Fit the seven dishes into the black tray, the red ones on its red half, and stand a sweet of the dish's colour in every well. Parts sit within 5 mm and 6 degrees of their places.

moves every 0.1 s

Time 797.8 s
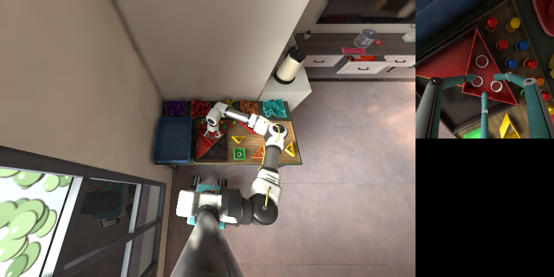C569 R505759359500600501587499550049t500469699i526515699m473515699e584670322

R527489506500519500500e522492491
R542494510500529500500e530494486
R554497513500537500500
R565498516500545501500
R572499518500550501500
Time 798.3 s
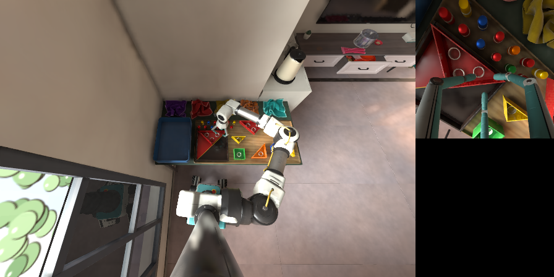C569 R523757364500600501600500509049t500469699i526515699m473515699e595668316

R577499519500553501500
R578499520499554500500
R579499520499554500500
R579499520499555500500
R579498520500555500500
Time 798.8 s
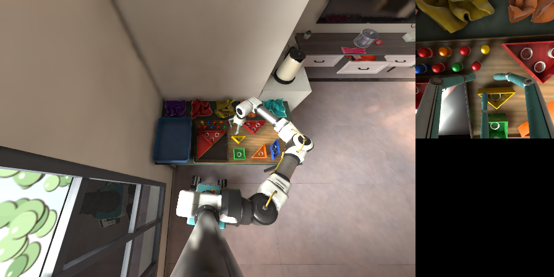C569 R553757372499600500580501440049t500469699i526515699m473515699e609668306

R578498519500554499500
R577499519500553499500
R574501518500551499500
R566504516500546499500e508500491
R556507513500539500500
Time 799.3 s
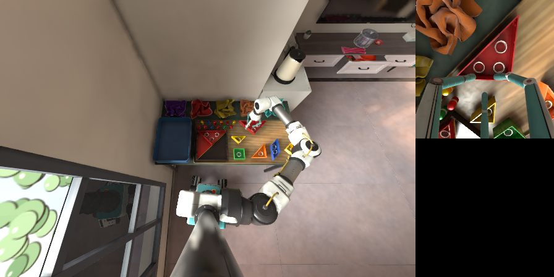C569 R581758380500600500524500403049t500469699i526515699m473515699e615668299

R542507510500529500500
R530506506500521499500
R517503503
R507501501501506499500
R502499500
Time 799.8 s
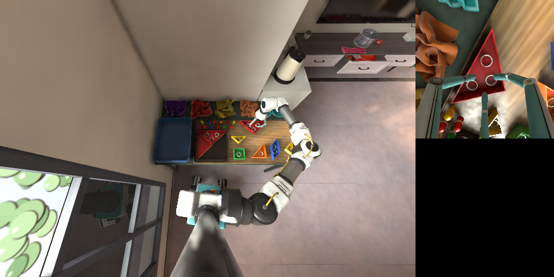C569 R591761382500600500501500400049t500469699i526515699m473515699e616668298

hold
hold
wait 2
R499504500
R499510500
R499516500
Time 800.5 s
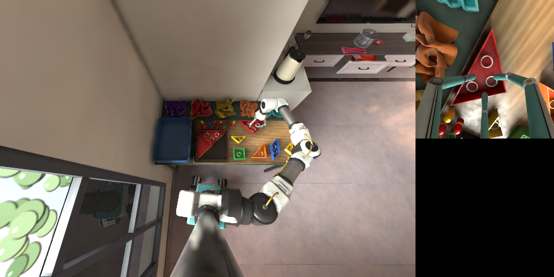C569 R591763383500600500501500400049t500469699i526515699m473515699e615669298

R499518499
R499516499
R499511499
R499506499500500500500
Rt500497500i503502500m497502500
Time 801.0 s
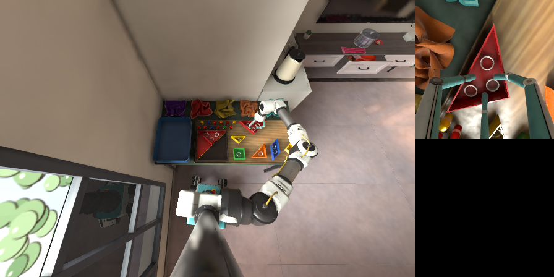C569 R591768383500600500501500400049t500469699i526515699m473515699e614671299

R499499499t500491500i508504500m493504500
Rt500490500i509505500m491505500
R499497499
Rt500493500i507505500m493504500
Rt500492501i508506501m493505501
Rt500491501m492506501
Rt500490501i509507501m491507501
Rt500489500i510508501m491508501
R499498499i511509501m490509501
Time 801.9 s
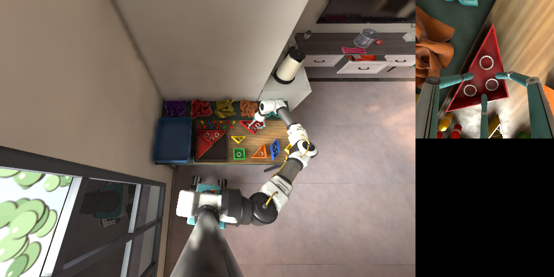C569 R591768382500600499501499400059t500463699i531517699m468517699e614671299

R499496499t500488501i512510502m489509502
R499492499t500487501i513510501m488510501
R499488499t500486501i513511501m488510501
R499480500t500485501i513511501m487511501
R498473499t500484501i514512501m487512501
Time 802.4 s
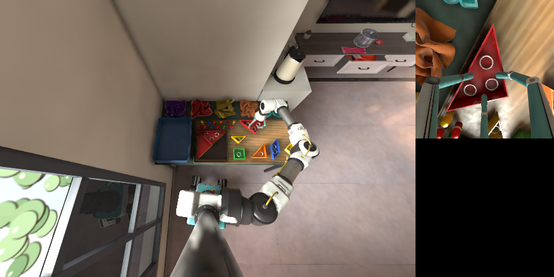C569 R591765382500600500501500400061t500463699i532517699m468517699e615670299

R495468498500499500500t500483501i515513501m486512501
R491468495500497500500t500482501i516513501m485513501
R480471492500492500500t500481501i516514501m484514501
R469477488500487500500t500480501i517515501
R453485482500481500500t500479501i518515501m483515501
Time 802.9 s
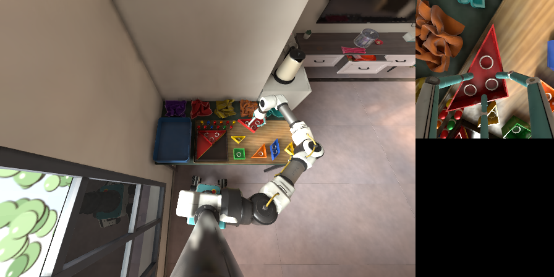C569 R586755381500600500507500400061t500463699i532517699m468517699e616666298

R441491477500476500500t500478501i519516501m482516501
R429495472500471500500
R421497469500467500500t500476501i520517500m481517501e490500511
R417498467500465500500i521518500m480518501e485500516
R416498467500465500500t500475501e481500520
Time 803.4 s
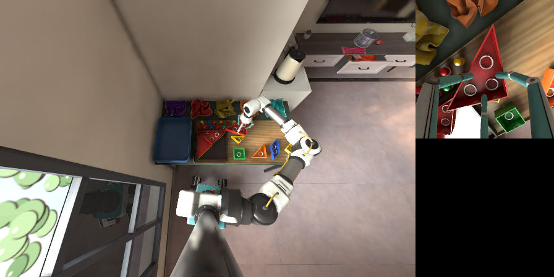C569 R557753369501600500548500412061t500463699i532517699m468517699e614665301

R415498466499465500500t500474501i522519501m479519501
R415498466499465500500i523520500m478520501
R415498466499465500500m477521501
R415498466500465501500i524521500
R415498466500465501500i525522500m476522501
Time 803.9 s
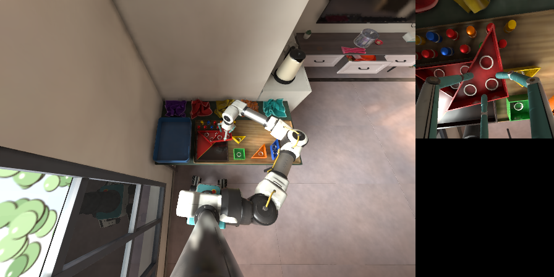C569 R525753356501600500583499444061t500463699i532518699m468518699e602666311

R416499466500465501500i526522500m475522500
R417499467500465500500i526523500m475523500
R420500468500466500500i527523500m474523500
R429500471500470500500i528524500m473524500
R439501475500475501500i529524499m472524499e455502518
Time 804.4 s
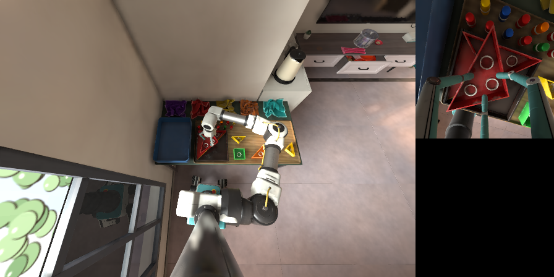C569 R496753344501600500599499485061t500465699i532519699m468519700e582668322

R455501481500481501500
R468500486500487501500i530524499m471524499
R481500492500492500500m470524499
R490499495i531525499
Ri532525498m469525498
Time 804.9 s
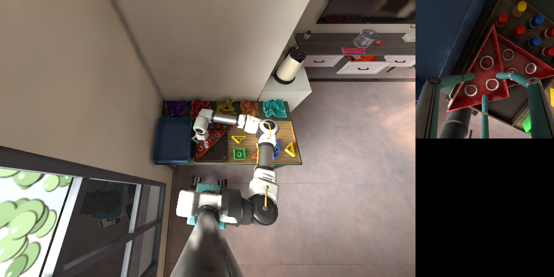C569 R486754340501600500600499500061t500465699i532519700m468519700e572669326

Rm468525498
Ri533525498
Ri534525498m467525498
Rm466525498
Ri535526497m465525497
R498500500i536526497
R498501500500500499500m464526497
R498503500i537526497m463526497
R498505499
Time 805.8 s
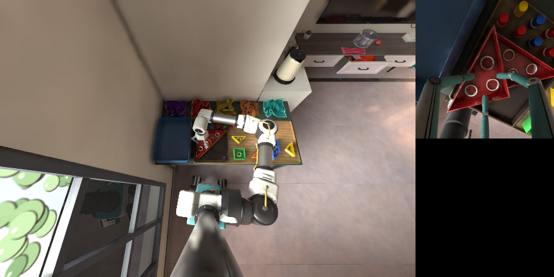C569 R485754340501600500600499500061t500466699i532520699m468520699e571669326

R498509499i538525497m463525497
R499512499
R500515500m462525497
R500517500
R500517500i539525497
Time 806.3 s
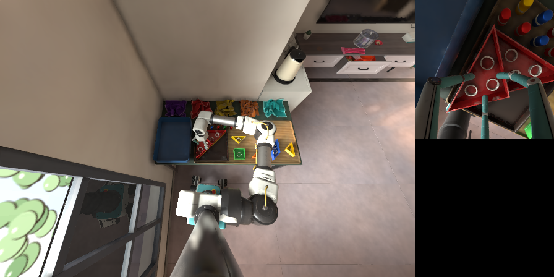C569 R485760340501600500600499501061t500466699i532520699m468520699e571671326

R500515500m461525497
R500512500i539524497
R500509499t500491502i517510501m483510501
R499505499t500500501i502500501m498500501
R499503499t500502500i498498500m502498500
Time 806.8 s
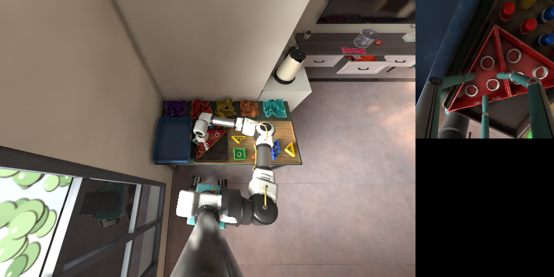C569 R486765340501600500600499500061t500467700i533520700m467520700e570674325

Rt500502500i497496500m503497500
Rt500502500i495497500m504497500
Ri495497500m504497500
Rt500508498i490494498m509494498
Rt500522494i474485491m527484491
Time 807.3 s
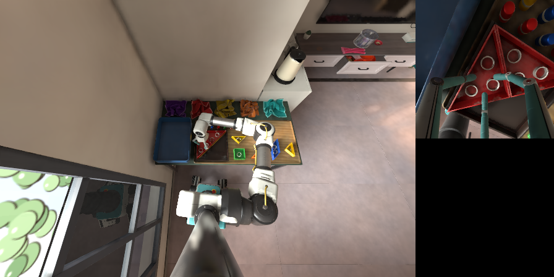C569 R486765340501600500600499500042t500473698i523514699m476514699e570674325

Rt500499500i501500500m500499500
R499497499m493504502
R499490499m485509505
R500481499
R503478499
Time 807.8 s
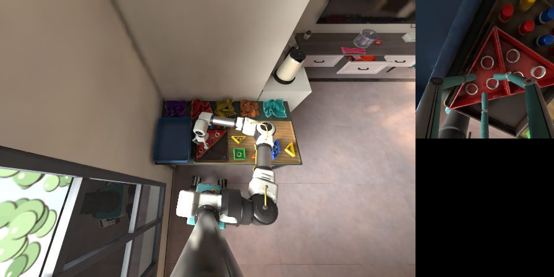C569 R486762340501600500600499501048t500470699i527515699m474515700e571673326

R508479499500501500500
R519485497500502500500
R531489496500503500500t500497500i502502500m497502500
R548494495500504500500t500491500i507504500m492504500
R562497493500505500500t500486500i512507500m488507500
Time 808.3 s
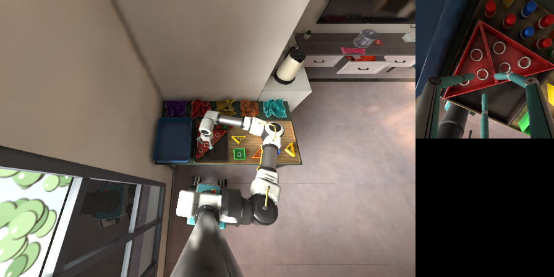C569 R497757340501600500600499497059t500464699i531518699m469518700e580670323

R575499492500507500500m490506500
R584499490500508500500
R588499490500508500500
R590499489500508499500
R590499489500508499500e566488440
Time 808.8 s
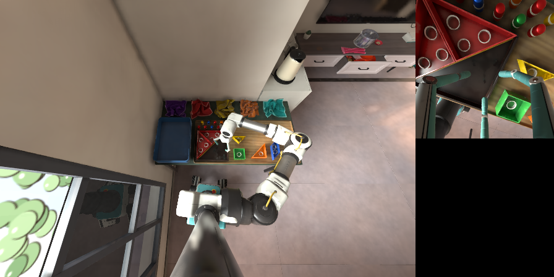C569 R529757337500600500599500487077t500455699i539522699m461523700e607667307

R590499489500508499500e561486436
R590498490500508500500
R590498489499508500500
R590498490500509500500
R590498490500509500500
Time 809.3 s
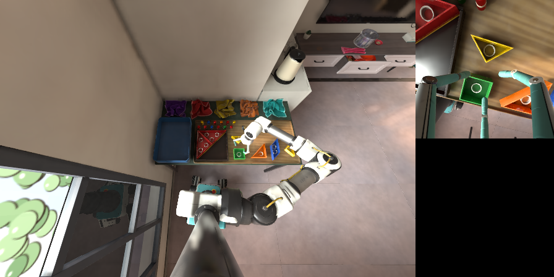C569 R564757334500600500597500476077t500455699i539522699m461523700e629663282

R591499489500509499500
R591499489500508499500
R591499489500508499500
R590498489500508500500
R588499490500508500500
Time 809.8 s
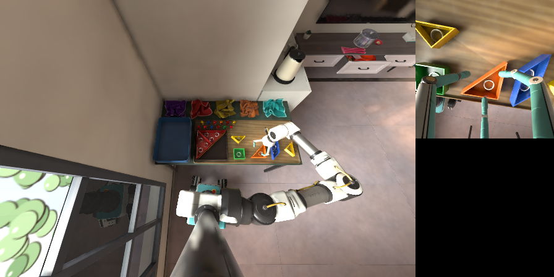C569 R599757331500600500594500465077t500455699i539522699m461523700e638660257

R585501490500508500500
R576504491500507499500
R565506492500506499500
R549506494500504499500
R534505496500503499500
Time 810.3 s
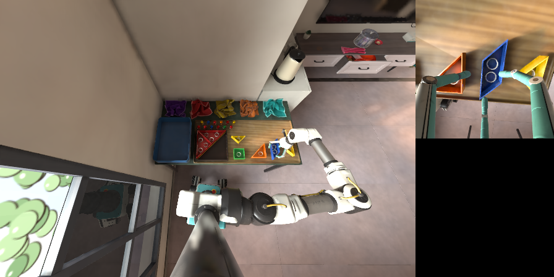C569 R625760328500600500591500458077t500455699i539522699m461523700e640658245

R519503497
R509501498
hold
hold
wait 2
R498504500
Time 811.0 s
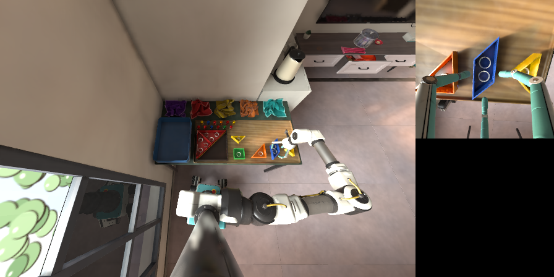C569 R629761328500600500590500457077t500455699i539522699m461523700e640658244

R498509500
R498515500
R498517500t500503500i498499500m502498500e500500506
R499515499t500508500i493496500m507496500
R499510499501501500500t500512500i490494500m510494500
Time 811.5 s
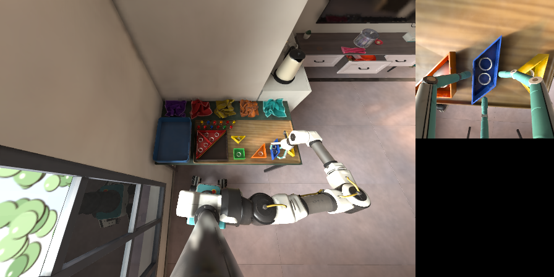C569 R628766328500600500590500457071t500458699i537521699m463521700e640658246

R499505499t500501500i499499500m501499500
Rt500504499i495496499m505496499
R499501499500500500500t500510498i488492497m511492497
Rt500514497i483489496m516490496
R499496499m514490497
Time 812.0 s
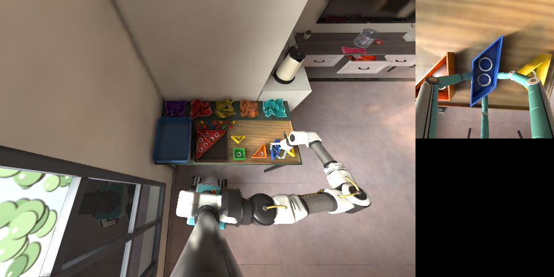C569 R629767328500600500590500456062t500461699i532520699m469519699e640658246

R499492499i487489497m511491498
R499483499t500513498i488488497m510490498
R498474500t500514498
R495467500i489487497m509490498
R490465500
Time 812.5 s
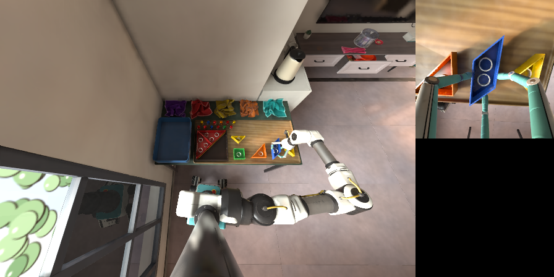C569 R628761328500600500590500456061t500461699i531520699m470518699e640657244

R481468502
R470474504t500513498i489486497
R456483506
R443491508
R431496509i490487497m507490498
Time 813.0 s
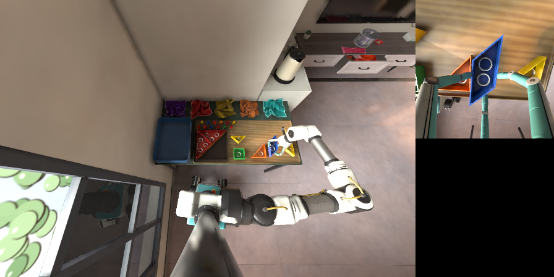C569 R616752330500600500590500456061t500460699i532519699m471518699e640656247

R424497511
R420498511
R418498511
R417498511500500501500e485505551
R417498511i490486497m506491498e481504555
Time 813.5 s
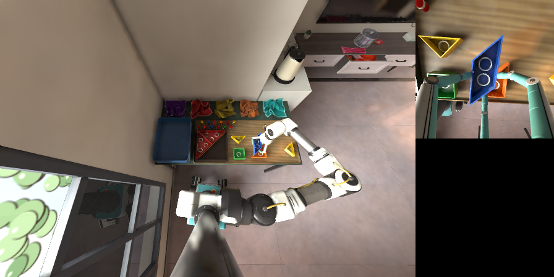C569 R587752334501600500590499456061t500460699i532518699m470517699e636659263

R417498511
R418499511
R418499511
R418499511i491486497m505491498
R420499511
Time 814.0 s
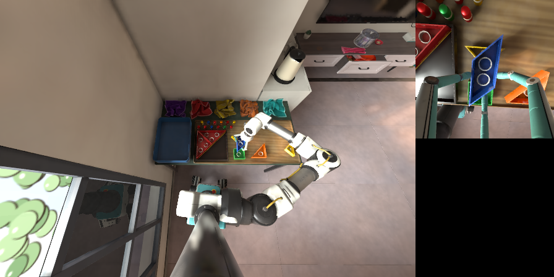C569 R556753338500600500590500456061t500460699i532518699m470517699e625662287

R423499510e456507555
R431500509
R441501507i491487497m504491498
R455501505
R468501503
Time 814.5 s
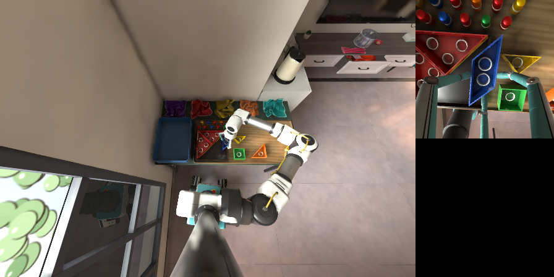C569 R531753342500600500590500456062t500459699i532517699m470517699e610664305

R481500501m503490498
hold
hold
hold
hold
R501500499501497500500
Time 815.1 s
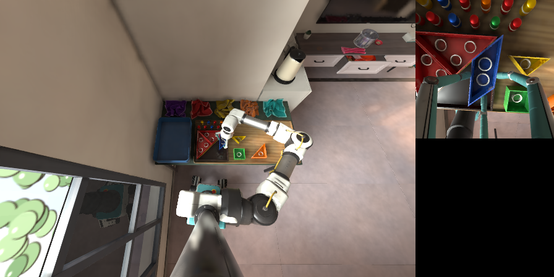C569 R526754342500600500590500456062t500459699i532517699m469516698e607665308

R503502499502494501500
R503505499502494501500
R502507499
R500509499
R499512499
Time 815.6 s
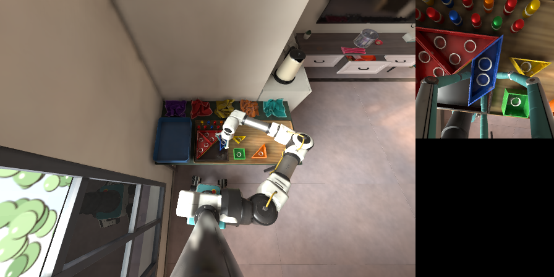C569 R527756342499600501592502461062t500459699i532517699m469516698e608666307

R498515500
R498517500
R498517500
R498515500
R498512500
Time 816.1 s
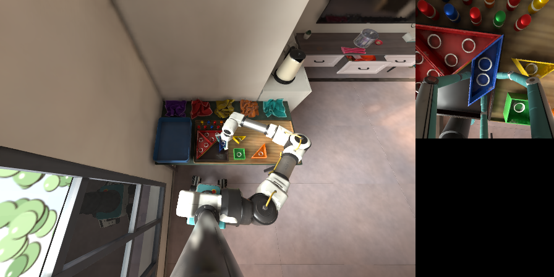C569 R527762342499600501592502462062t500459699i532517699m469516698e607669307

R499509499m503492499
R499506499
hold
hold
R499500500t500512498i494491498m503494499
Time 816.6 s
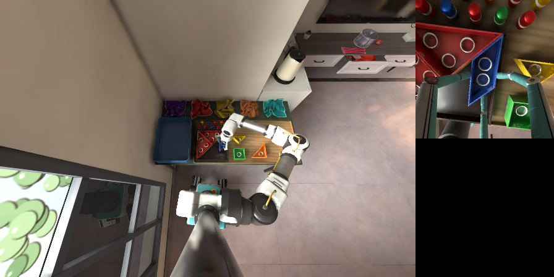C569 R527765343499600502592502462062t500459699i531518699m469516699e607671307

Rt500504500i498497500m501498500
Rt500499500i501500500m499500500
Rt500499500i502500500m499501500
Rt500498500i502501500m498501500
R499499499t500498500i502501500m498501500
Rt500497500i503501500m497501500
Rt500498500m497501500
Rt500501500i504502500m496503500
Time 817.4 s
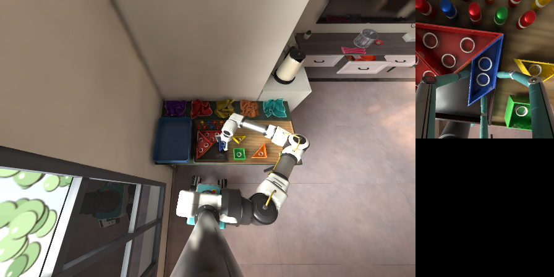C569 R527765343499600502592502462071t500454699i536520699m465518699e607671307

Rm497503501
Ri502502501m498503501
hold
hold
R499490499m500501500
R500481499
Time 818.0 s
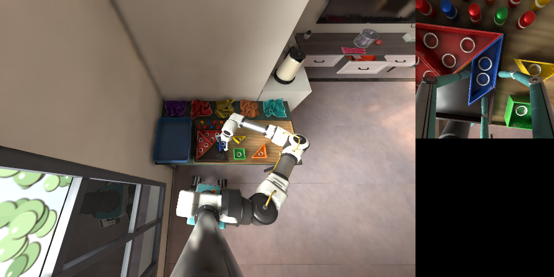C569 R527764343498600502592502462075t500456699i538522700m462522700e607671307

R502475499
R508477498500501499500t500503500i497499500m502498500
R517483497499502500500t500508500i492496500m507496500
R528489497499504500500t500512500i489494500m510494500
R543494496499506500500t500512500i489494500m511494500e530491471
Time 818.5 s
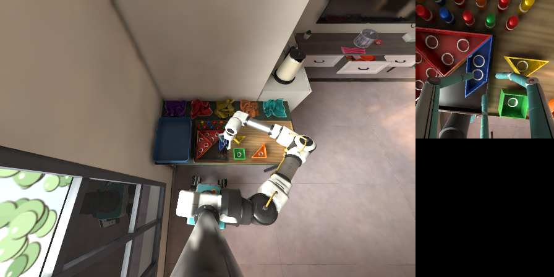C569 R533757342499600501591502459056t500465699i530517700m470517700e611667304

R557497495500508500500t500512500i489494500m511494500e537490461
R568498493500510500500t500512500i489493500m511494500
R575499492500511500500t500512500i489493500m511494500
R580499492500512499500t500512500i489493500m511494500
R582499492500512499500t500503500i498499500m502499500
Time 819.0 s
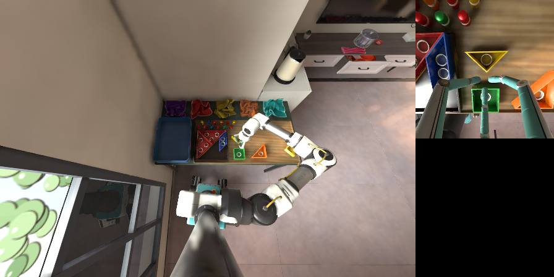C569 R560757340499600501585502447018t500485699i513507700m487508700e626663287

R582498492500512499500t500505499i493496498m507496498
R582498492499512499500t500502500i497499500m502499500
R582498491499512499500t500504500i496498500m504498500e521491449
R582499491499512499500t500503501m502499501e518491451
R582499491500511499500t500504499i494496498m506496498e514491456
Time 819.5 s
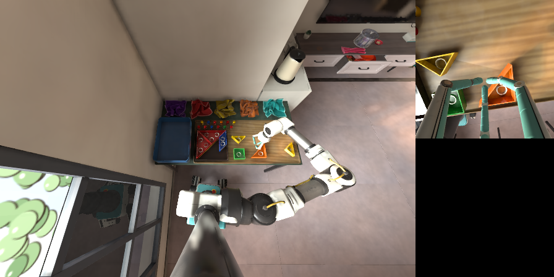C569 R592757338499600500575501434009t500489700i509506699m491506699e636660266

R582498492500511500500t500501500i500499500m501499500
R582498492500512500500i501500500
R582498492500512500500t500499501
R583498491500512499500
R582498492500512499500
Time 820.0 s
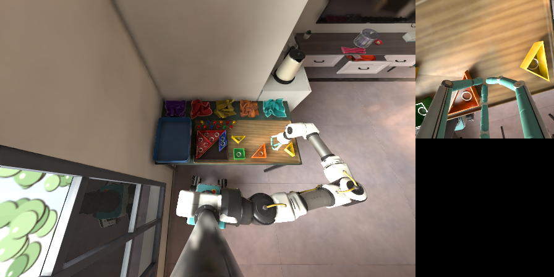C569 R623757336499600500564501423008t500489700i509505699m491505699e639659252

R580499492500511499500
R577501492500511499500
R569504492500510499500
R559506493500509499500
R544506495500506499500
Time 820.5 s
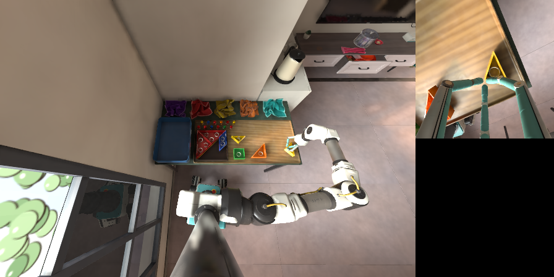C569 R651759334499600500553500415008t500489700i509505699m491505699e639659249

R530505497500504499500
R517503498
hold
hold
hold
hold
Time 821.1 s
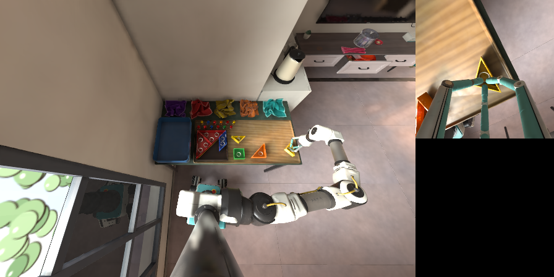C569 R657761333500600500551500414008t500489700i509505699m491505699e639660250

hold
R498503499501501499500
R498509500
R498515499
R499518500
R499515500
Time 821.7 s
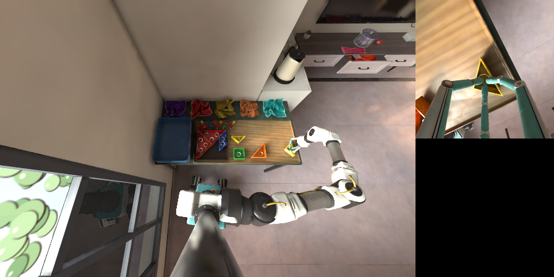C569 R657765333500600500550500413008t500489700i509505699m491505699e639661250

R498510499
R498505499
Rt500497500i504503501m497502500
Rt500490499i510506501m491505500
R499499499t500489500i512507502m489506501
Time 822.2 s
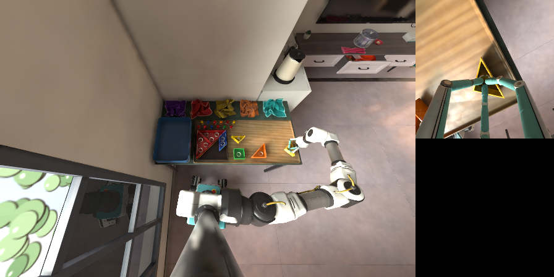C569 R657767334500600501550500413006t500489699i507504698m492505698e639661251

R499498499t500487501i514509502m487507502
R499495499t500487502i515510503m487508503
R499493499t500486502i517511504m486508503
R499488499t500486503i518513505m486508504
R499480499t500485504i520514506m484509504
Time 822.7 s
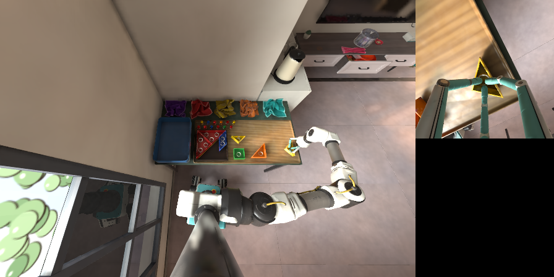C569 R657765333500600500550500413010t500486697i508503696m490506697e639661250

R498473499500500500500t500484504i522515506m483510504
R495469500t500483505i524517507m482511505
R490468500t500482504i525518507m481512505
R480472500t500481504i527519507m480513505
R469478500t500480505i529520507m479513506e501493496
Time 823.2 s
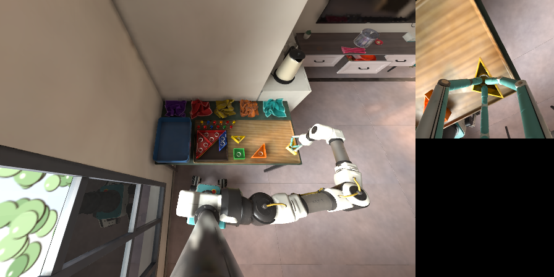C569 R655756333500600500550500413010t500486698i508503696m490506697e639658248

R453485502t500479505i530522507m477514506e501493499
R440491503t500478505i532523507m476514506
R429496503t500477505i534524508m475515506
R421498503t500475505i536525508m474515506
R416498503t500474505i537526507m473516506
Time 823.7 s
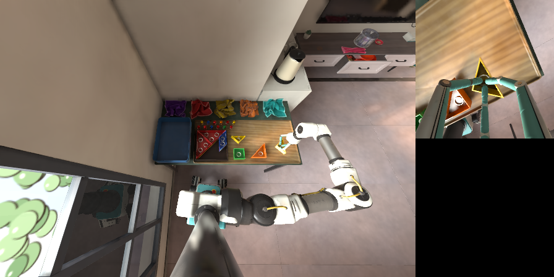C569 R633752334501600501550500413010t500487698i508504697m489506698e639656248

R414498503i539527507m472517506
R414499503i541528506m470517506
R415499503i542529506m469518506
R414498504i543530505m468518505
R414498504m467519505
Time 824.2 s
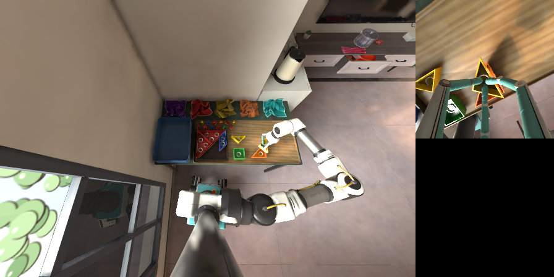C569 R601752336501600501550500413010t500487698i508504697m489507698e638658258

R414499503t500473505m466519505e486505545
R414499503m465520505e482505550
R414498503m463520505e479505552
R414499503m462521505e474508555
R415499503m461521505e469508557
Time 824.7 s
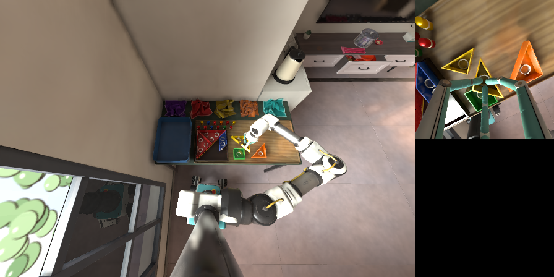C569 R565753338501600500550500413010t500488698i508505697m489507698e631661278

R415499503m460522505
R415499503m459522505
R415498503m458523505
R416499503
R419499502e449509550
